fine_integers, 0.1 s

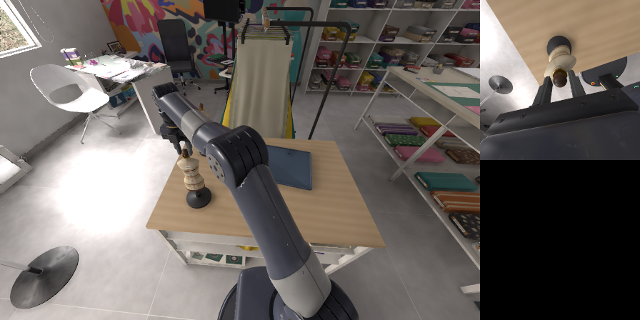R 490 426 1080, -1 -1 -100, -6 -100 1, 34. Base. Head 6 45. Camera 22 163 1534, 70 7 -71, 10 -100 0
48968,42620,108021,31267,-908,-99,3421,0,0,0,984,7936

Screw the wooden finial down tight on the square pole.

48964,42613,108029,31262,506,-90,3421,-3,-19,-1,980,7936
